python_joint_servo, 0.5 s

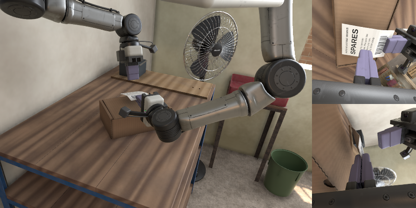R joints -29 -6 -46 83 54 68 -156, 213 17 966, 97 -26 0, 0 0 100, 0. L joints 63 13 -106 103 79 -80 -13, 294 -5 1015, -33 9 -94, -90 26 34, 0. Torso joints 591. Base. Camera -322 477 1329, 63 -62 -47, -67 -74 8
right.servo_j([-0.515, -0.101, -0.804, 1.450, 0.942, 1.194, -2.716])
right.gripper.move(0.000)
left.servo_j([1.099, 0.233, -1.855, 1.799, 1.371, -1.388, -0.221])
left.gripper.move(0.000)
torso.move(0.591)
base.move(0.000, 0.000, 0.000)

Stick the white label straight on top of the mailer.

right.servo_j([-0.501, -0.106, -0.801, 1.407, 0.938, 1.209, -2.688])
left.servo_j([1.041, 0.217, -1.881, 1.704, 1.328, -1.343, -0.269])
